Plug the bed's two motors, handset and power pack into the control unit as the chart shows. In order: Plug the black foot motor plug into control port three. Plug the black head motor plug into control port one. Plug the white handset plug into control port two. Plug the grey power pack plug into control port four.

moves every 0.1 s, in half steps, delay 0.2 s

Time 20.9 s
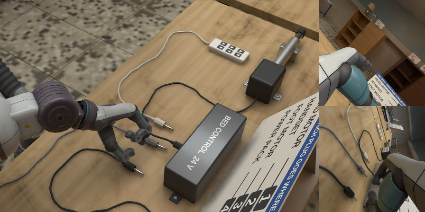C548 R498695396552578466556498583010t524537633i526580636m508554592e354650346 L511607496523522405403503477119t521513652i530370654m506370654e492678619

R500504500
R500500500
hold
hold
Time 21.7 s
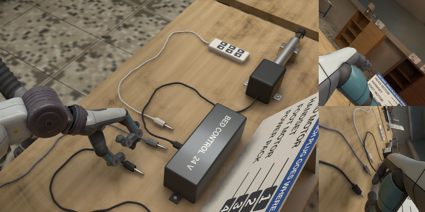C548 R494697395552579466556498583010t524537633i526580636m508554592e350651346 L511607496523522405403503477119t521513652i530370654m506370654e492678619

R500550502
R500534502
R500516500
hold
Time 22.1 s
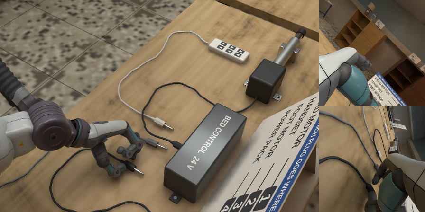C548 R494709395552579467556498583010t524537633i526580636m508554592e351656346 L511607496523522405403503477119t521513652i530370654m506370654e492678619

hold
hold
Rt500503500i500497500
Rt500505500i501495500
hold
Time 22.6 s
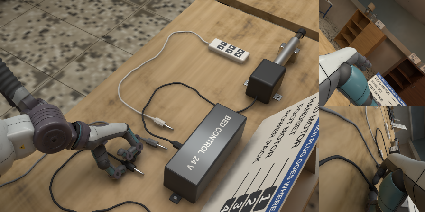C548 R494710396552579467556498583010t524537633i526580635m508554592e350657346 L511607496523522405403503477119t521513652i530370654m506370654e492678619

Ri501495500
Rt500497500i500499500
Rt501505497i501493497m500500499
Rt502514493i503486493m500500496
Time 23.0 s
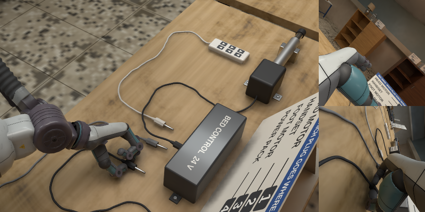C548 R494710396552579467556498583004t524541634i527576635m508554592e351657346 L511607496523522405403503477119t521513652i530370654m506370654e492678619

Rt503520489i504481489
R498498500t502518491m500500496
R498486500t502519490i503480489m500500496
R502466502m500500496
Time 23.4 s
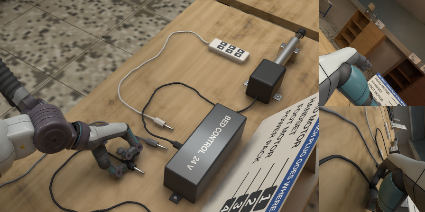C548 R494710396552579467556498583002t525542632i527575634m509554589e351657346 L511607496523522405403503477119t521513652i530370654m506370654e492678619

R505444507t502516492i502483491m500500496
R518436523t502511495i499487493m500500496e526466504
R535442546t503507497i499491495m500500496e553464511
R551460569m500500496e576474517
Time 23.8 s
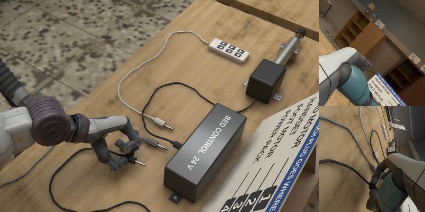C548 R495703396552579467556498583001t523543632i529574635m509554584e351654346 L511607496523522405403503477119t521513652i530370654m506370654e492678619

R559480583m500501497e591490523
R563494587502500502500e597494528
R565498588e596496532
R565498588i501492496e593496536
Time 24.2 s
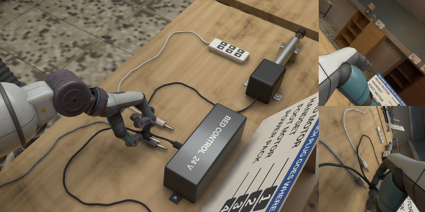C548 R505696410551579467556498583003t524542632i527574635m509555579e364649349 L511607496524522405403503476119t521513652i530370654m506370654e492677619

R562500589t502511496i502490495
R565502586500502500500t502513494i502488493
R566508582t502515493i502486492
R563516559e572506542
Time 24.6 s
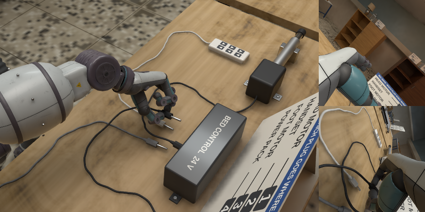C548 R518696428551580467556498583003t524542633i527574635m509555579e384648356 L511607496524522405403503476119t521513652i530370654m506370654e492677619

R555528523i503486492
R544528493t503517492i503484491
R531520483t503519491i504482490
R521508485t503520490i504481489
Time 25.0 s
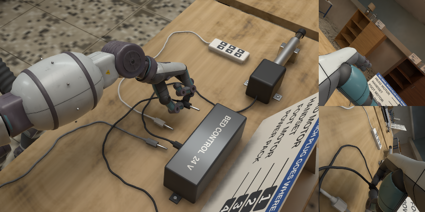C548 R530700437550580466557499582003t524542633i527574635m509555579e399650364 L511607496524522405403503476119t521513652i530370654m506370654e492677619

Rt503517492i503484491m500501499
Rt502512494i502488493m500501498
Rt502508496i502491495
R500500498
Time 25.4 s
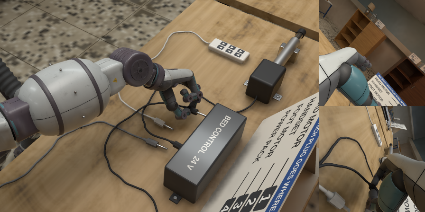C548 R534701435550580467557498582003t524542633i527574635m509556578e401652366 L511607496523522405403503477119t521513652i530370654m506370654e492678619

Rm500500501
hold
hold
hold
hold
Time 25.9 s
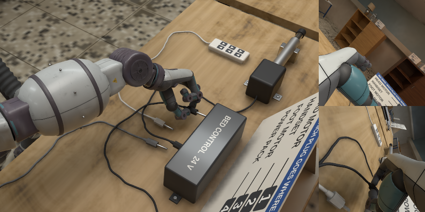C548 R534701435550580467557498582003t524541633i527574635m509556578e401652366 L511607496523522405403503477119t521513652i530370654m506370654e492678619

R502500498502500500500
R505502497504500503500
R505504495503500505500
R505506497503500505500
R507504497501502504500
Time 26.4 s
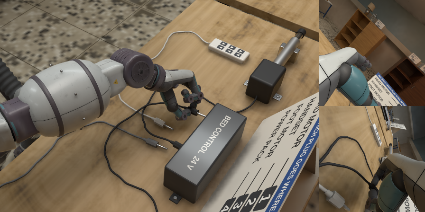C548 R535702434550581468557498582003t524541633i527574635m509556578e401652366 L511607496523522405403503477119t521513652i530370654m506370654e492678619

R507502495
R507500495
R507500495
R507498497
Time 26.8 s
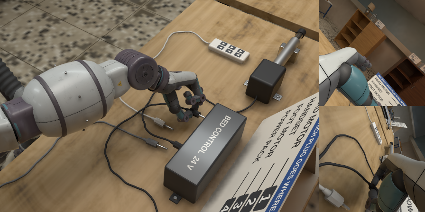C548 R536702433547582468558498582003t524541633i527574635m509556578e402652366 L511607496523522405403503477119t521513652i530370654m506370654e492678619

R507498495
R507498497
hold
hold
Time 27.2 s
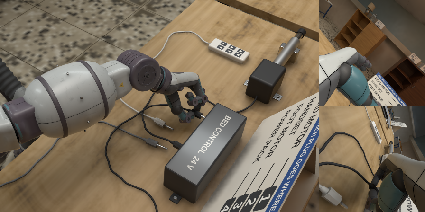C548 R537702433547582468558498582003t524542633i527574635m509556578e403652367 L511607496523522405403503477119t521513652i530370654m506370654e492678619

hold
R503496496t502510496i502490495
R507496493t502511496
R511496492t502512495i502488494
R513498492t502515494i502486493
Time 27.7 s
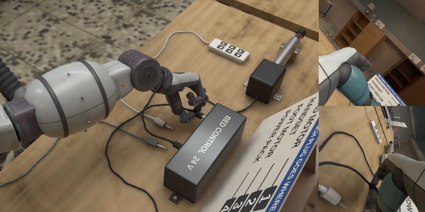C548 R537702432547582468558498582003t525542633i527574635m509556578e403652367 L511607496523522405403503477119t521513652i530370654m506370654e492678619

R514500490t501517492i502483491
R512502488t501520490i503481489
R510504489t501522488i504479487e500496500
R508502489t502525487i505477486
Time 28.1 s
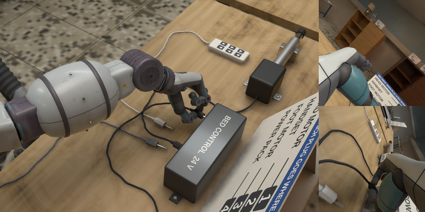C548 R539701432548582468558498582003t526542633i527574635m509556578e404652368 L511607496523522405403503477119t521513652i530370654m506370654e492678619

R510502487t502526486i505476485
R512504488
R512504486
R514504486
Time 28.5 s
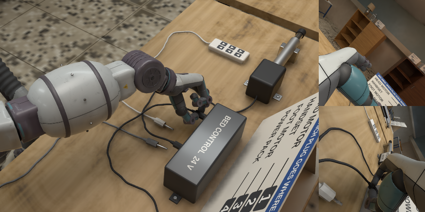C548 R540701431548582468557498582003t526542633i527574635m509556578e404652368 L511606496523522405403503477119t521513652i530370654m506370654e492678619

R517504485
R517504483
R517504485
R514502486
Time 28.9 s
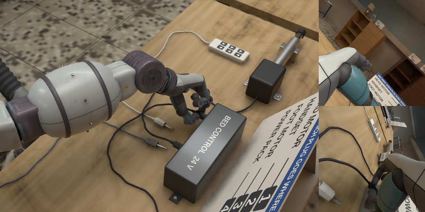C548 R540701430548582468557498582003t527542633i528574635m509556578e405652368 L510606496523522405403503477119t521513652i530370654m506370654e492678619

R514502486
R516502487
R517502485
R519502485
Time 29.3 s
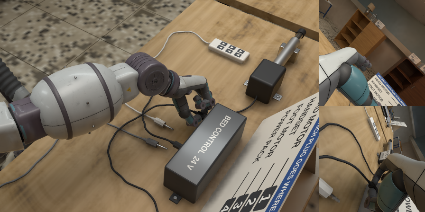C548 R542702429548582468557498582002t527543632i528574635m509556578e405652368 L511606496523522405403503477119t521513652i530370654m506370654e492678619

hold
hold
hold
R507500493
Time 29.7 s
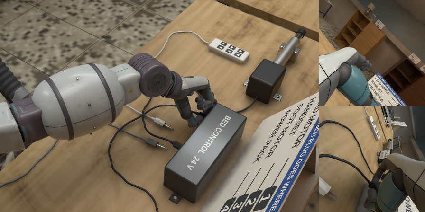C548 R543702429548582469557498582002t527543632i528574635m509556578e406653369 L510606496523522405403503477119t521513652i530370654m506370654e492678619

R503498496
R500498500
R500498502
R500498502
hold
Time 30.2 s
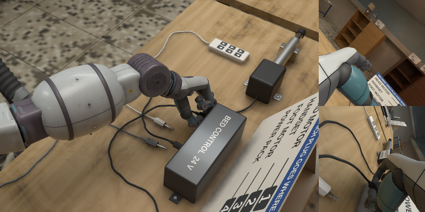C548 R543702429547582468557498582002t527543632i527574635m509556578e405653369 L511607496523522405403503477119t521513652i530370654m506370654e492678619

hold
Rt501513494i502486493
Rt501500500i500499500
R500498502500500500500t500499500i500501500
hold
Rt500500499i500501499
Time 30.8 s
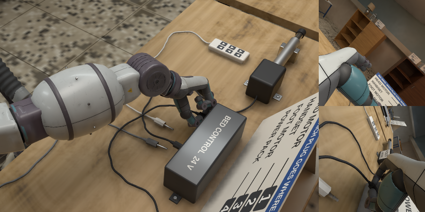C548 R542701429547582468558498582003t527542633i527574636m509556578e405653369 L511607496523522405403503477119t521513652i530370654m506370654e492678619

R500500500t500500499
Ri500501500
Ri500501500
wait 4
R495484503t500497500i500502500e494484497
R487466508
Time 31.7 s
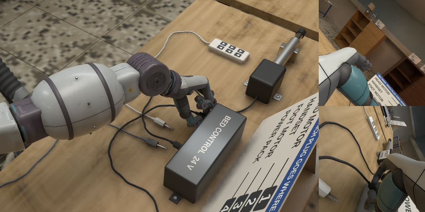C548 R542701429547582468558498582007t526540633i527577635m509556578e405653369 L511607496523522405403503477119t521513652i530370654m506370654e492678619

R466450511i500502500m500500501
R444454509500500500500t499499500i499501500m500499506
R423470501498500498500t498500501m500498509
R409496499497498495500t498500501m500498509e432494456
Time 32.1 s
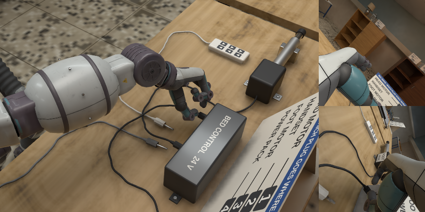C548 R538695431548582468558498582010t526537632i527579635m509556579e404649367 L511607496523522405403503477119t521513652i530370654m506370654e492678619

R409518499497498495500m500499508e432504458
R417524500497498495500m500500506e439508466
R435522503e452514474
R453518502498500498500e466514482
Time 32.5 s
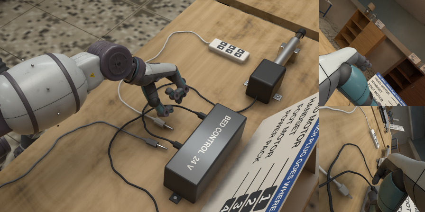C548 R521694431551580467557498582009t524537633i526579635m509554590e391647360 L511607496523522405403503477119t521513652i530370654m506370654e492678619

R477512502
hold
R500500500
hold
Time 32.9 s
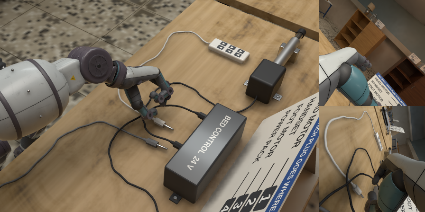C548 R513697431552578466557497582009t524537633i526580635m509554593e384650356 L511607496523522405403503477119t521513652i530370654m506370654e492678619

hold
R502520500
R504540501498500502500
R504558501
R502560500498500502500
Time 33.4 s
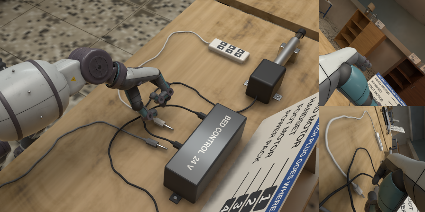C548 R513699431552578466557498582009t524537633i526580635m509554593e384650356 L511607496523522405403503477119t521513652i530370654m506370654e492677619

R500552500
R500534500e500516500
R500516500
Rt500499500
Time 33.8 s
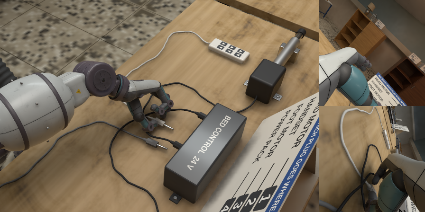C548 R513710431551579465557500582009t524537633i526580635m509554593e385657356 L511607496523522405403503477119t521513652i530370654m506370654e492677619

hold
hold
Rt500502500i500499501
Rt500505500i500496501
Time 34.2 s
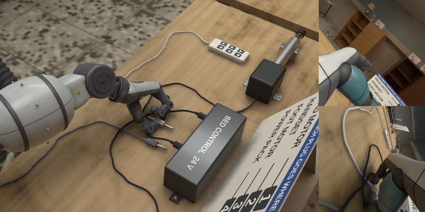C548 R513710431551578465557499582010t524536633i526579635m509554593e385657356 L511607496523522405403503477119t521513652i530370654m506370654e492678619

Ri501495500
Rt501504500i501495500
Ri501494500
R498506498t501498500i500499500
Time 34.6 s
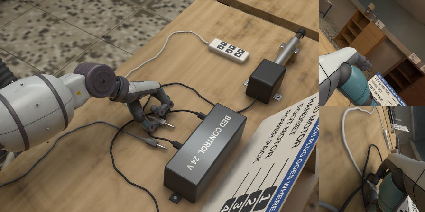C548 R513710432551578465557499582005t523540633i526577636m509554593e385657356 L511607496523522405403503477119t521513652i530370654m506370654e492678619

Rt501507496i501492496m500500498
Rt502516492i503484491m500499496
R500504498t503522489i504479489
R503492494t503520490m500500496
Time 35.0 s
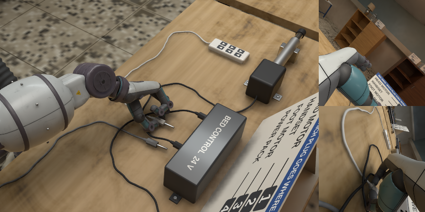C548 R513710432551578465557499582003t524541633i527575635m509554591e385657356 L511607496523522405403503477119t521513652i530370654m506370654e492678619

R510478491i504479489m500500496
R521456485495500503500t503521489i503479487m500500496
R532442479493500505500t503518492i502482490m500500496
R545456471493500507500t503514494i502485492m500500496e530450517
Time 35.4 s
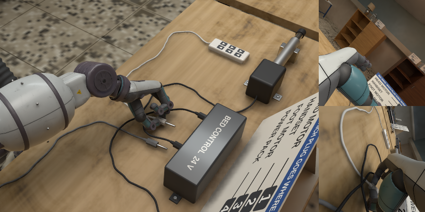C548 R514708430551579465557500582001t523542633i528574636m509554586e385656356 L511607496523522405403503477119t521513652i530370654m506370654e492678619

R553484464492500509500t502511496i501488494m500500496e533464520
R548502465495502507500t502510495m500500496
R534506477m500501497
R516504488498500502500t503513493i503486492
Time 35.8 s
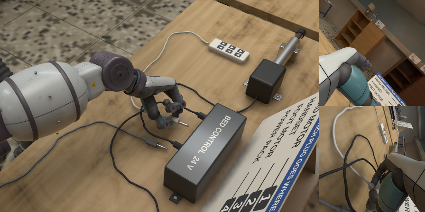C548 R523701424547579461557507582001t523542633i527574636m509554581e391648359 L511607496524522405403503476119t521513652i530370654m506370654e492677619

R505498497t502510495i502489494m500502499
hold
hold
hold
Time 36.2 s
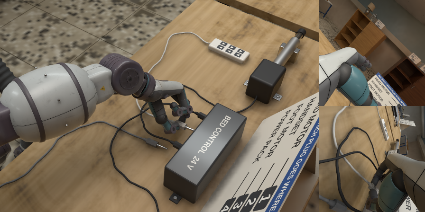C548 R526701422546579460557509582002t523542633i527574636m509555578e394647361 L511607496523522405403503477119t521513652i530370654m506370654e492678619

R500502500502502500500
R502504498504502503500
R504506499503502505500
R504508499503502505500
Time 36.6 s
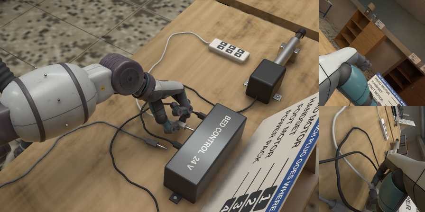C548 R526701422545580460557508582003t523542633i527574636m509556578e394647361 L511607496523522405403503477119t521513652i530370654m506370654e492678619

R504506499503502505500
R505502495502502502500
R507500495
R507500495
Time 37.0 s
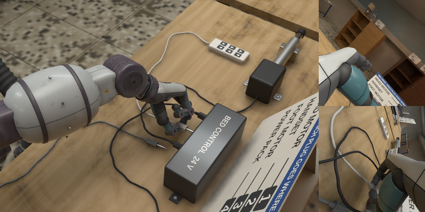C548 R527703421542582461558508581003t523542633i527574636m509556578e395648362 L511607496523522405403503477119t521513652i530370654m506370654e492678619

R507500495
R509498495t501512495i502488494
R507500497t501510496i502489495
hold
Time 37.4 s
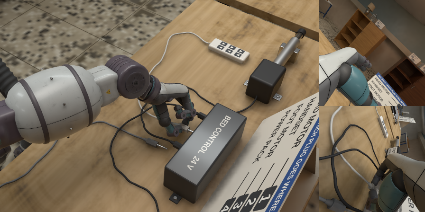C548 R528702420542582461558508581003t524542633i527574636m509556578e395648362 L511607496523522405403503477119t521513652i530370654m506370654e492678619

Rt501512495i502488494
Rt501511495i502490494
hold
R502500500
R507496497
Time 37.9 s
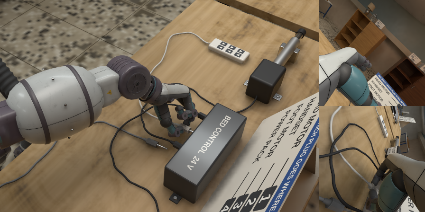C548 R529702420542582461558508581003t524542633i527574636m509556578e396648362 L511607496523522405403503477119t521513652i530370654m506370654e492678619

R511494494i502488494
R516494490t501514494i503486493
R516498488t501516492i503485492
R514498490t500518491i503483491
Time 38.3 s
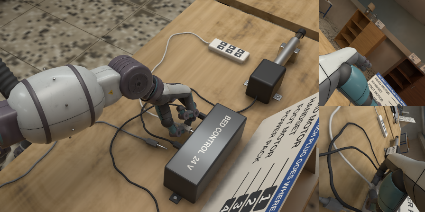C548 R530702419542582461558508581003t525541633i527574636m509556578e396648362 L511607496523522405403503477119t521513652i530370654m506370654e492678619

R507500495t501520489i503481489
Rt501522488i504479488
hold
hold
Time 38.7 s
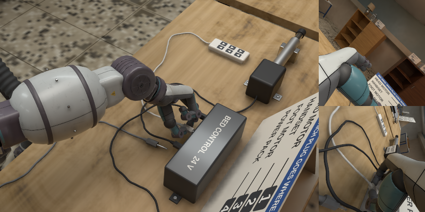C548 R531701418542582461558508581003t525542633i528573636m509556578e397648363 L511607496523522405403503477119t521513652i530370654m506370654e492678619

R502502500498498500500t500512495i500489495
R500502502t501500500i500499500e500494500
R497502506496494497500t500499500i501500500e494492497
R493504507496494497500i501501500
R493506507496494497500t500499499i500501499
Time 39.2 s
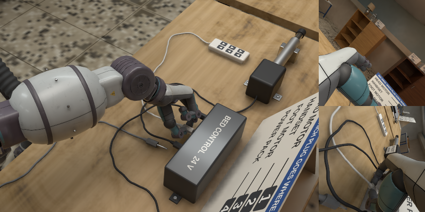C548 R531701418543582461558509581003t525541633i528573636m509556578e397648363 L511607496523522405403503477119t521513652i530370654m506370654e492678619

R495504503i500501499
Rt501499500i500502500
Ri500501500
Rt501500500
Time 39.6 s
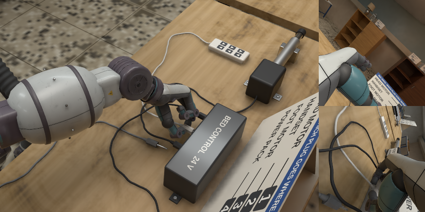C548 R530702419545580461555509583007t524538633i529575636m509556578e396647362 L511607496523522405403503477119t521513652i530370654m506370654e492678619

Rt500501500i498496500m500498515
Ri498495500
Rt499501500i499495500
Rt500506498i500496497m500501502
Rt501517493i502488492m500500497
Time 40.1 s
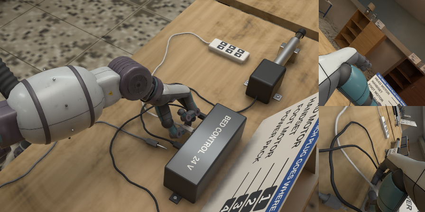C548 R530702419545580461555509583005t525538633i527574636m509553590e396647362 L511607496523522405403503477119t521513652i530370654m506370654e492678619

Rt503526487i504480486m500499496
Rt504526486i505477485m500500496
R503500496t504526486i505476485m500500496
R505502497m500500496
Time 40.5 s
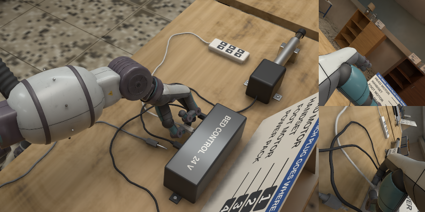C548 R530702419545580461555510583002t524541633i527572635m509554590e396647362 L511607496523522405403503477119t521513652i530370654m506370654e492678619

R507502493m500500496
R509502493m500500496
R510502491
R512502490m500500496
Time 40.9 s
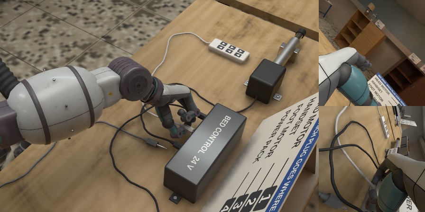C548 R530702419545580461555510583002t524541632i527573635m509554585e396648362 L511607496523522405403503477119t521513652i530370654m506370654e492678619

R512502490
R514502488
R516502487m500502498
R516502487
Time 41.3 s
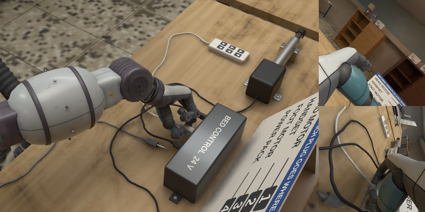C548 R531702419545580461555509583002t525541632i528573635m509554580e396648363 L511606496523522405403503477119t521513652i530370654m506370654e492678619

R517502485
R516504487
R516502487
R516502487
